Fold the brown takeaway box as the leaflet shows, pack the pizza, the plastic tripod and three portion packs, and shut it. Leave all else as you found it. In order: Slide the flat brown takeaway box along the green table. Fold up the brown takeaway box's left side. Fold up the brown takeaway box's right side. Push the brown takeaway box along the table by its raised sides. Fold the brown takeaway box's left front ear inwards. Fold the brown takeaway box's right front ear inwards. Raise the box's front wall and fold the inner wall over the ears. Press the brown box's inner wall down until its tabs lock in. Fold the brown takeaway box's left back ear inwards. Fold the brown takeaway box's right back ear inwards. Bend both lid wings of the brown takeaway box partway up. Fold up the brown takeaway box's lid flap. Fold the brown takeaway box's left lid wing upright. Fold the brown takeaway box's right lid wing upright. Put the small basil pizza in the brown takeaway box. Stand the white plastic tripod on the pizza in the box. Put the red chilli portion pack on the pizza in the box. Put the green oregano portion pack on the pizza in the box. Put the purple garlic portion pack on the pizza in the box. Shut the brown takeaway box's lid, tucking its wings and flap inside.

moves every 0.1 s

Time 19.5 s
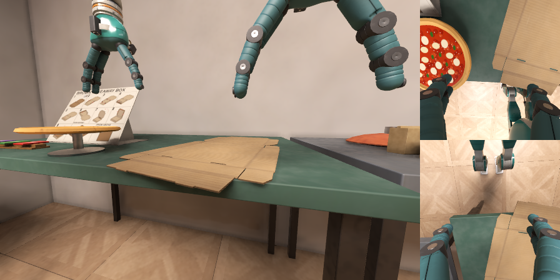C507 R525491294500600500403500525126t500425646i512574647m488574647e598444280 L438479345500600500597500475126t500575645i512426647m488426647e386440295 E515507

hold
R500498500 L500498500
R500493500e499502503 L500493500e499500503
R500486500e498500504 L500486499e499497504
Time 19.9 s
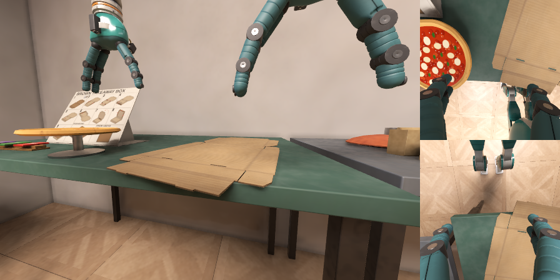C507 R525491294500600500403500525126t500425646i512574647m488574647e598446280 L438479344500600500597500475126t500575645i512426647m488426647e386442295 E515507

R500482500501500500500e498493502 L500482499e499491502
R500477499e497489501 L500476500501500500500e501487502
R500473499e496486501 L500472500e502486503
R500474500e496484499 L500474499e502485502
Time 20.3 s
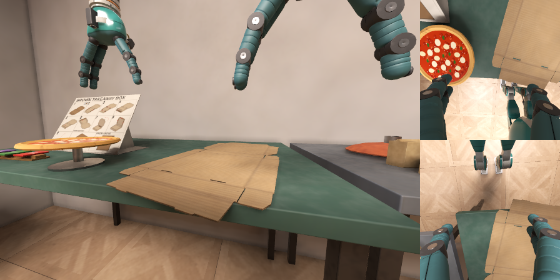C507 R525488293500600501403500525126t500425646i512574647m488574647e596450280 L437476343500600501597500475126t500575645i512426647m488426647e386446296 E515507

R500479500e497484498 L500479500e501484501
R500481500e498483498 L500480500e501483500
R500479500e498481497 L500479500e500481499
R500477499501500499500e498479496 L500477499501500500500e501480498
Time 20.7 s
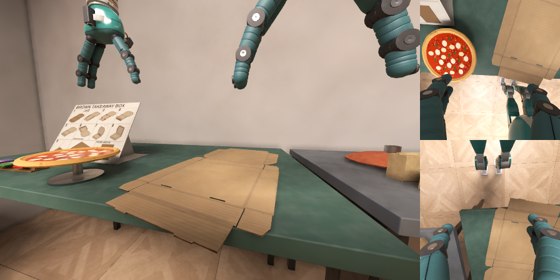C507 R524488291500600501403500525126t500425646i512574647m488574647e595452277 L437476342500600501597500475126t500575645i512426647m488426647e387447295 E515507

R500480500e498481495 L500480499e500481498
R500480500e499481495 L500480499e501481498
R500479500e498480493 L500478500e502480498
R500479499e498480492 L500478500e502480497
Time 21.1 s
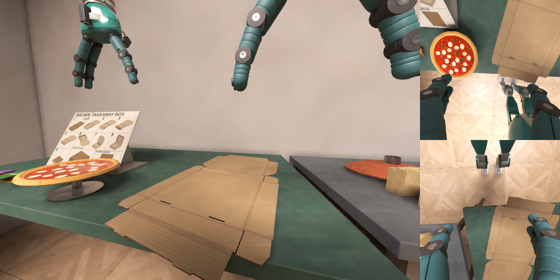C507 R524490290501600502403500525126t500425646i512574647m488574647e594454274 L436477340500600502597501475126t500575645i512426647m488426647e387450292 E515507

R500478499e498478490 L500479500500500499500e502478496
R500479500e498479489 L500480500e503479496
R500482500e497482489 L500483500e505482497
R500488501499500501500e497487488 L500489501499500501500e505485497
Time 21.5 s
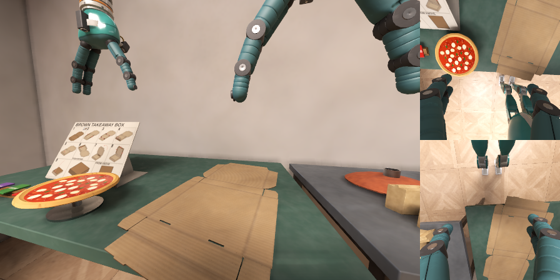C507 R524494289501600502403500525126t500425646i512574647m488574647e592458268 L436482339500600501597500475126t500575645i512426647m488426647e388453289 E515507

R500495502e498494490 L501497502e506491498
R500502502499500500500e498502496 L501503503499500500500e504500501
Re499506501 L500505502
R500500501500500500500
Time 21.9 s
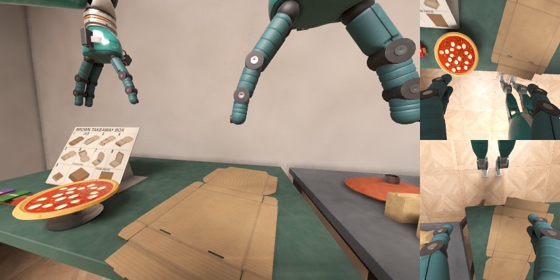C507 R524500289500600499403500525126t500425646i512574647m488574647e591463265 L436488340500600499597500475126t500575645i512426647m488426647e390457289 E515507

hold
hold
L500498499500500500500 E500503
L500499500 E501521
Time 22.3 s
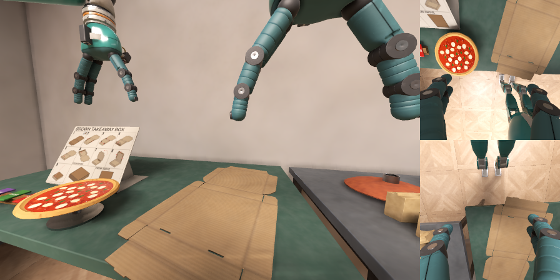C507 R524499289500600500403500525126t500425646i512574647m488574647e591462265 L436487340500600499597500475126t500575645i512426647m488426647e389456289 E515507

R500499500 E502552
E503584
E504605
E504607
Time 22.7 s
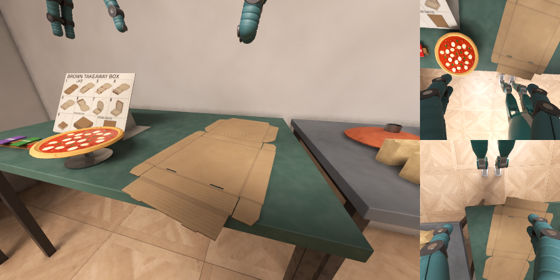C528 R524491288500600500404500526126t500425646i512574647m488574647e592454263 L438479340500600499596500474126t500575645i512426647m488426647e390448290 E515528

E503588
E502555
hold
hold
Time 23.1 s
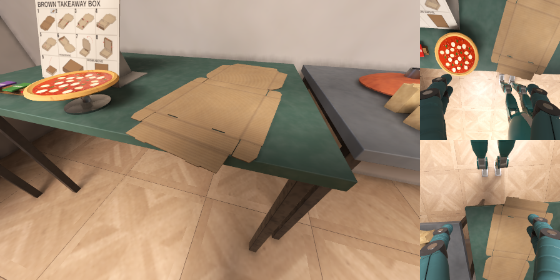C542 R525485289500600500404500527126t500425646i512574647m488574647e592448264 L439473341500600499596500473126t500575645i512426647m488426647e391443292 E516542

hold
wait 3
E502500
E519494
E548484
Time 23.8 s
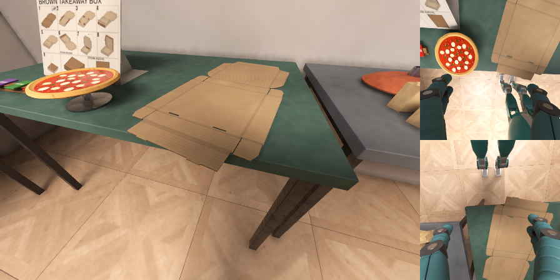C542 R526485288500600500404500529126t500425646i512574647m488574647e593448262 L441473342500600499596500471126t500575645i512426647m488426647e392443294 E517542

E578474
E596468
E593469
E570476
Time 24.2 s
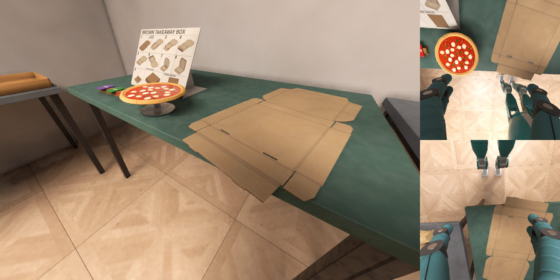C535 R546488273500600500421500561126t500425646i512574647m488574647e599451225 L485476355500600500579500439126t500575645i512426647m488426647e423445327 E538535

hold
hold
hold
hold
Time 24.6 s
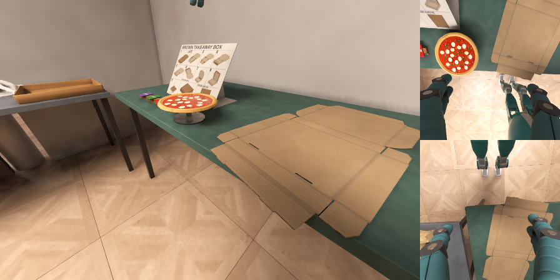C532 R551489266500600500430500572126t500425646i512574647m488574647e597452211 L503477355500600500570500429126t500575645i512426647m488426647e437446336 E546532

hold
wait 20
B501502500
B503507500
B506514500
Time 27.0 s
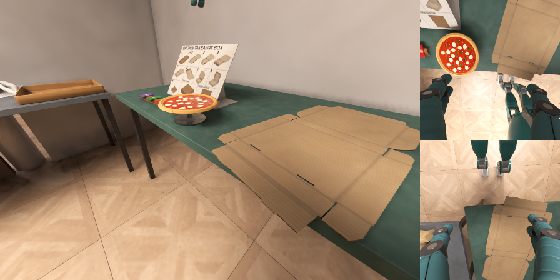C532 R552489266500600500430500572126t500425646i512574647m488574647e597452211 L503477355500600500570500428126t500575645i512426647m488426647e437447336 E546532

B509521501
B511526501
B513530501
B514532501
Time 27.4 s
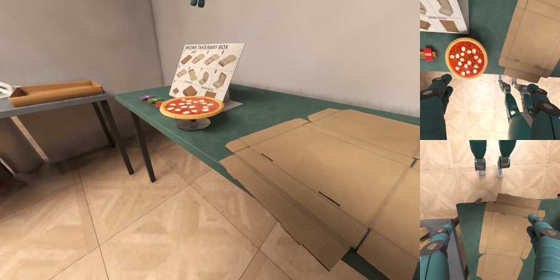C532 R552489266500600500430500572126t500425646i512574647m488574647e598452209 L503477355500600500570500428126t500575645i512426647m488426647e438446334 E546532

B514532501
B513531500
B512527500
B509522501
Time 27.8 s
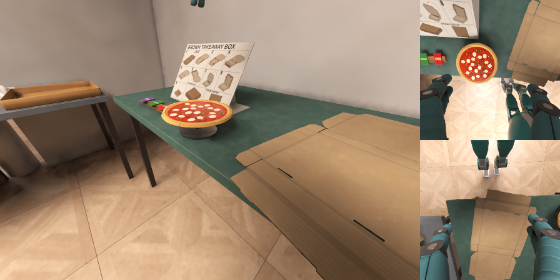C532 R551489266500600500430500572126t500425646i512574647m488574647e598452209 L503477355500600499570500428126t500575645i512426647m488426647e438446334 E546532

B507516501
B504508500
hold
hold
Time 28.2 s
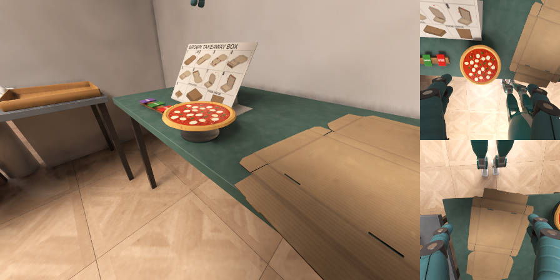C532 R552489266500600500430500572126t500425646i512574647m488574647e597452211 L503477355500600499570500428126t500575645i512426647m488426647e437446336 E546532

hold
hold
hold
hold
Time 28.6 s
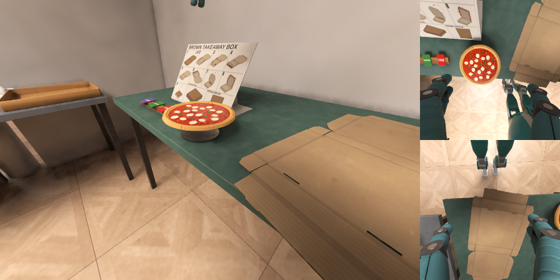C532 R552489266500600500430500572126t500425646i512574647m488574647e597452211 L503477355500600500570500428126t500575645i512426647m488426647e437446336 E546532

hold
E498501
E484507
E456518
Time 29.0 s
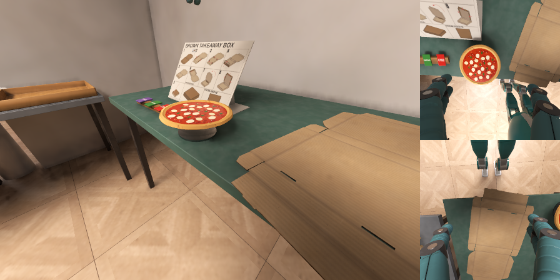C533 R550488268500600500428500569126t500425646i512574647m488574647e598452214 L498477355500600500572500431126t500575645i512426647m488426647e433446334 E544533

E422531
E393542
E377548
E379547
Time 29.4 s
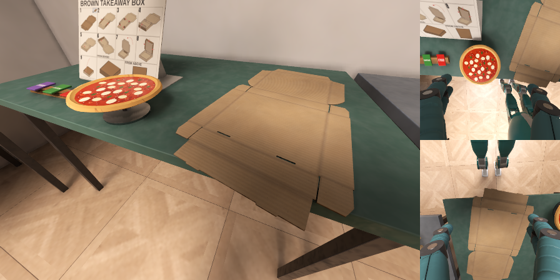C543 R527484288500600500405500530126t500425646i512574647m488574647e593448261 L442473343500600500595500470126t500575645i512426647m488426647e393442295 E518543

E398540
E430527
hold
hold
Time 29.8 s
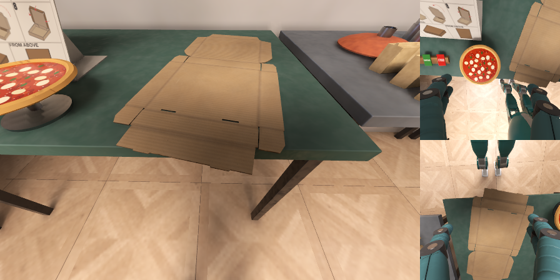C550 R508482295500600500400500501126t500425646i512574647m488574647e580445288 L411470323500600500600500499126t500575645i512426647m488426647e378440263 E501550

hold
hold
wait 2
R501502500t500501500i500499500m500499500 L502503500t500499500i500501500m500501500
R506514503500502501500t500509500i500491500m500491500e511499496 L509517501500502499500t500491500i500509500m500509500e499500499
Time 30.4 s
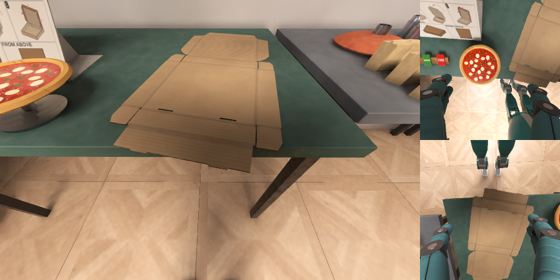C550 R507482295500600500400500500126t500425646i512574647m488574647e579445289 L410471322500600500600500501126t500575645i512426647m488426647e377440261 E500550

R512527506500503501500t500512500i500488500m500488500e520503494 L518532502500503499500t500488500i500512500m500512500e499504500
R515533507500503501500t500511500i500489500m500489500 L522538502500503499500t500489500i500511500m500511500e500510504
R515534506500504502500t500508499i500490499m500490499 L522540502500504499500t500491500i500511500m500511500e501514507
R515533506500504502500t500507500i500489500m500489500 L521540502500504498500t500493500i500511500m500511500e501515507
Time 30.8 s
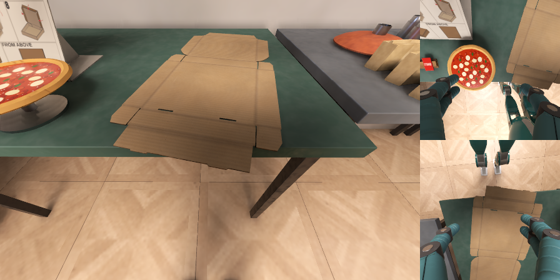C550 R513495298498600500400498505105t500438646i512560647m488560647e587450287 L419486323501600499600499495106t500562646i512439647m488439647e377443262 E500550

R515532507501504501500t500506500i500489500m500489500 L522539502500504498500t500494500i500511500m500511500e503515508
R514532507501503501500t500506500i500488500m500488500 L522538502500503498500t500494500i500511500m500511500
R514532506500503502500t500507500i500489497m500489497 L522538502500503498500t500494499i500511497m500511497
R515533506500504502500t500507500i500489493m500489493 L522540502500504498500t500493499i500511493m500511493
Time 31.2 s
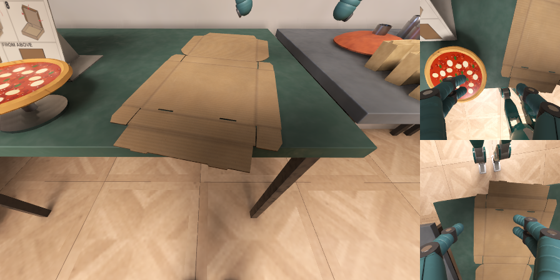C550 R519510301496600501401495510084t500445646i512546646m488546646e595459284 L428504323504600499599496490085t500554646i512453646m488453646e379451267 E500550

R515533507500504501500t500508500i500488487m500488487 L522539502501504498500t500492500i500512488m500512488
R515533507500504501500t500509498i500488486m500488486 L522539502500504499500t500491498i500512486m500512486
R514532507501504502500t500509494i500496493m500496493e514522490 L521539502500503499500t500491495i500504493m500504493
R515533507501503501500t500509491i500496495m500496495 L521539502501503498500t500491492i500504495m500504495
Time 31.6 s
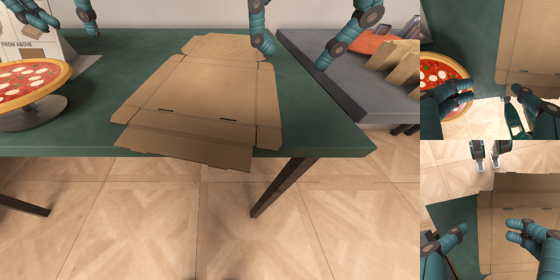C550 R526524304493600501402493516059t500456644i512532632m488532632e601468280 L438521324506600498599494484060t500544644i512468633m488468633e383459272 E500550

R515533506500503501500t500510488 L521539502500504498500t500490488i500502498m500502498
R514532506500504502500t500511492i500499499m500499499 L522538502500504498500t500489491i500501499m500501499
R513531506501504502500t500509500i500496498m500496498 L521537502501503499500t500491499i500505498m500505498
R509526504t500499501i500500499m500500499 L512530501t500501500i500501499m500501499
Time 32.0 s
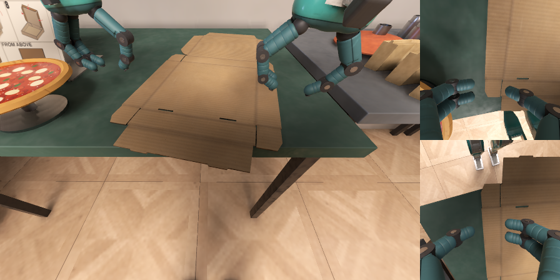C550 R532539306491600502403491521045t500468634i512531631m488531631e606475276 L448538325508600498597492479046t500532633i512469631m488469631e389469276 E500550

R503521501t500499496i500500499m500500499 L504522500500501499500t500501496
R499518500t500500495i500500501m500500501 L500518500t500500496i500500499m500500499
R499518500t500504497i500496499m500496499 L500518500500500500500t500496498i500504499m500504499
R499518500t500499500i500500501m500500501 L500518500t500501500i500499500m500499500
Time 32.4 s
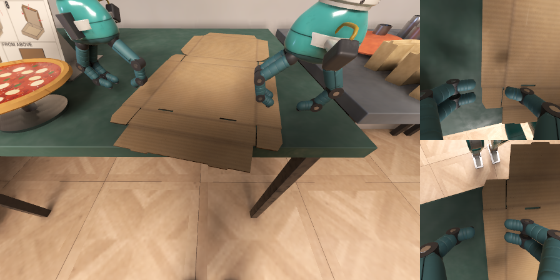C550 R533548307491600503403491522044t500469631i512529630m488529630e606480275 L449547325509600498597491478044t500531631i512471630m488471630e391474277 E500550

R499517500t500500498 L500516500t500500499i500501500m500501500
R500510500 L500510500i500497501m500497501
Rt500500498
Ri500501500m500501500
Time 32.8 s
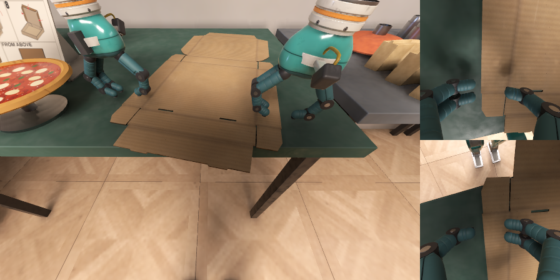C550 R532552307491600503403491522044t500468629i512530631m488530631e605482275 L449552325508600498597491478045t500531630i512470631m488470631e391476277 E500550

hold
R499501500 L500501499
R496508500 L500508498
R494516500499500499500 L501514497
R495514500 L501512498
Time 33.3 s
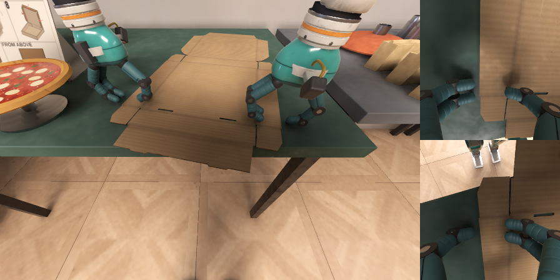C550 R531557306492600502403492522045t500468629i512530631m488530631e604485275 L449556324508600498597491478045t500531630i512469631m488469631e392478276 E500550

R498508500 L500507500
R500504499t500500501 L500505499
R500504499
R500503499 L500503499
R500502499
L500502499
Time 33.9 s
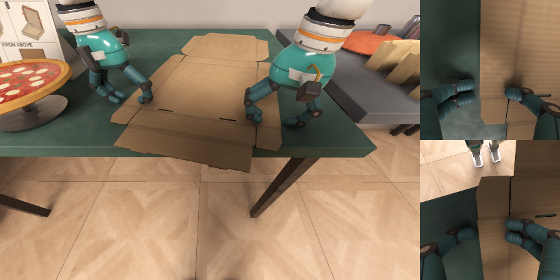C550 R531557307492600502403492522045t500469629i512530630m488530631e603485276 L449557325508600498597492478045t500531630i512470630m488470630e392479277 E500550

R500501499t500500502 L500501499m500499502
Li500499502
hold
Rt500499502
hold
R499501500 L500502499
R495501499500501501500 L504502499
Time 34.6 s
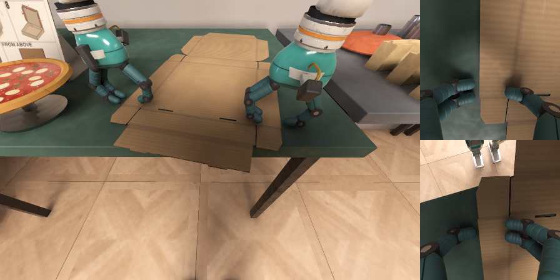C550 R530557307492600502403492522045t500469630i512531631m488531631e603485276 L449556325508600498597492478045t500531630i512470631m488470631e392479277 E500550

R491501499t500498501 L508502498
R490501500 L509502498
R492501502500500501500 L508501498m500499501
hold
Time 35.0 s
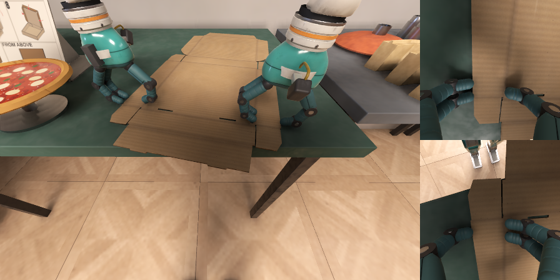C550 R527557307492600502403492523049t500464630i512531631m488531631e601486277 L452556324508600498597492478048t500531630i512467632m488467631e393479278 E500550

Rt500503500
Rt500505500 Li500503500m500503500
R497502500
Rt500506500 L503502498i500504499m500504500
R498501497500498501500t500507500 L504502493500499498500i500505499m500505500
R500501493t500508499 L505501486499498498500
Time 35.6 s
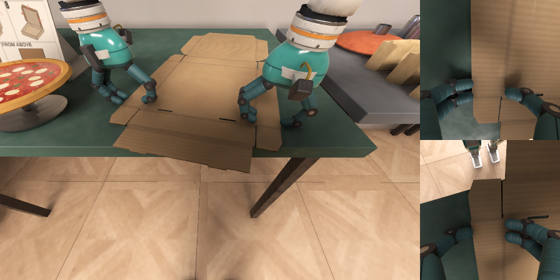C550 R528557306492600502403492521048t500465631i512531631m488531631e601486277 L452556323508600499598492479048t500531630i512467631m488466632e393479277 E500550

R501501489500497501500 L506502480499497499500i500506499m500506499
R502501487500497501500t500508499 L507502477499497499500
R502501487500497501500t500508499 L508502476499497499500i500507498m500507498
R501501487500496501500t500508498 L508502476500497499500m500507498
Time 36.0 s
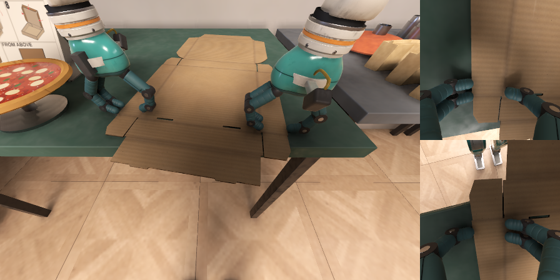C550 R530557301492600502402492517047t500467630i512531631m488531631e604486275 L453556314508600499598492484048t500531630i512467631m488467631e389479275 E500550

R501501485500496501500 L508502474500497499500i500508498m500508498
R502501483500496501500t500508498 L509502471499496498500m500508498
R502501482500495501500t500508498 L510502469499496498500i500508498
R502501483500495501500 L510501470499496499500i500508498m500509499
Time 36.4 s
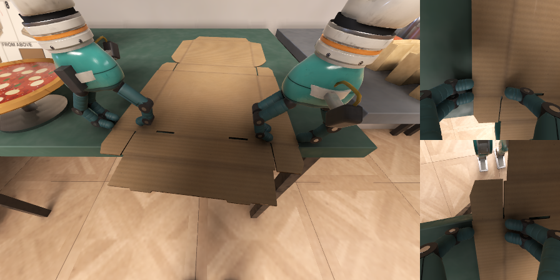C550 R533557294492600501401492511047t500467630i512531631m488531631e608485272 L455556302508600500599492490047t500531630i512468631m488467631e386479271 E500550

R501501484500496502500t500509498 L510501471499496499500i500509498
R501501485499496502500t500509497 L509501474499497499500
R500501485499496501500 L509501475499497498500m500510498
R500501485500496501500 L510501475500496498500
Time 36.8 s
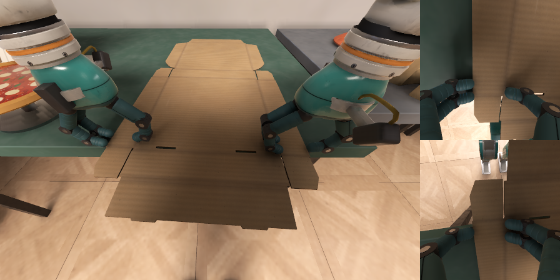C550 R535557288492600500401492506046t500467630i512531631m488531631e611485269 L456556293508600500600492495047t500532630i512468631m488468631e383480269 E500550

R500501485500496501500t500509497 L510501473500496499500
R500501485500496501500t500510497 L510500473499496499500i500509498
R498501489 L509500482i500509497m500510498
R496501495499499502500
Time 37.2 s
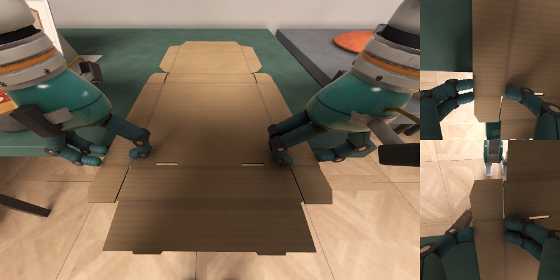C550 R537557283492600500400492501046t500467630i512531631m488531631e613484267 L458556283508600500600492500046t500532630i512468631m488468631e383482268 E500550

Rt500510498 Li500510497m500510497
R495500499
Rt500511498 Lm500510497
L505500499500501498500m500511497
R499500501 L501498499500501494500i500510497
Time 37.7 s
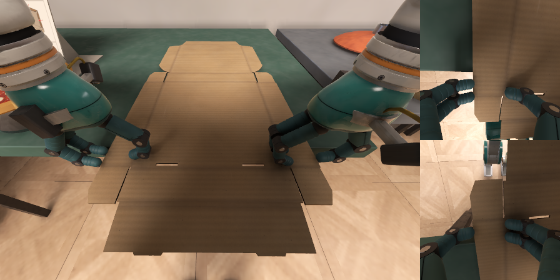C550 R537557283492600500400492501046t500467630i512531631m488531631e614484267 L458556283508600500600492500046t500532630i512469631m488469631e382482267 E500550

R501497503500500501500 L497496498500500490500
R500486503 L493495498500500489500e479487480
R495477503 L492496498500501489500m500506498
R483482514500500500500t500505498 L495502499500501488500i500503499
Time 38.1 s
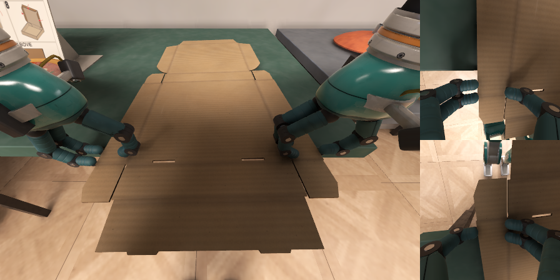C550 R537553284491600500400491501040t500473630i512531631m488531631e614481267 L456555283521598500598479500040t500531630i512475629m488475629e374477259 E500550

R471492526500500499500t500503499 L498509499500500487500i500501500m500501500
R464497532500500499500t500504498 L501511500500500486500i500502500m500501499
R460498533500500499500 L503511500500501487500i500502501m500501500
R466499533500500497500t500497500 L505507500500500492500i500496501m500495501
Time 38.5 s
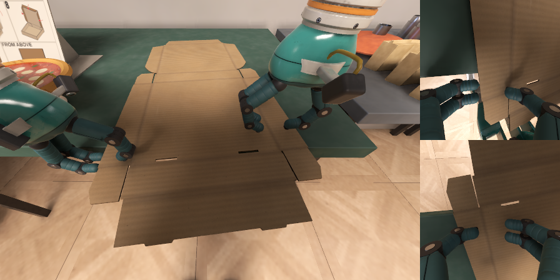C550 R526549295493600500400493502039t500474629i512531631m488530631e600483279 L455558282538592499592462500039t500531630i512475629m488476629e369478252 E500550

R468498532t500494501 L511502500i500495502m500494502
R469499532500500498500 L515500500
R469499532501500498500e459496517 L514500500i500497501
R467498532501500498500e458494515 L508500500
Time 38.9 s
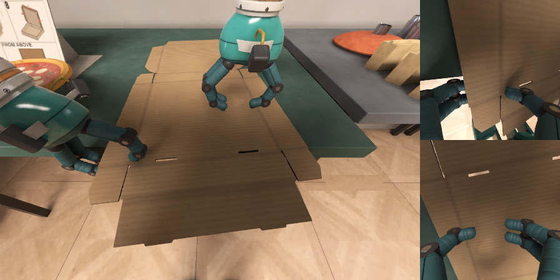C550 R510549311498600499400498501044t500469630i512531631m488531631e582483287 L460559282543590500590457500044t500531630i512471631m488470631e371481254 E500550

R470500530501500498500t500499500
R482512518
R494522505
R501520500
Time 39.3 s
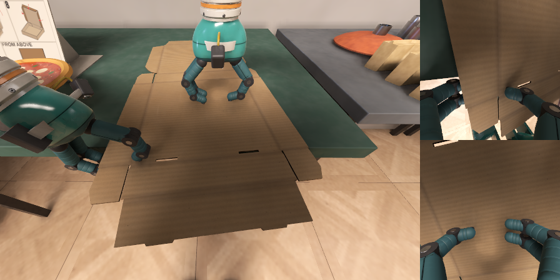C550 R501554319500600500400500501045t500469630i512531631m488531631e570484290 L461559282543590500590457500045t500532630i512470631m488470631e372482254 E500550

R501513500
R500510500
R500510499
hold
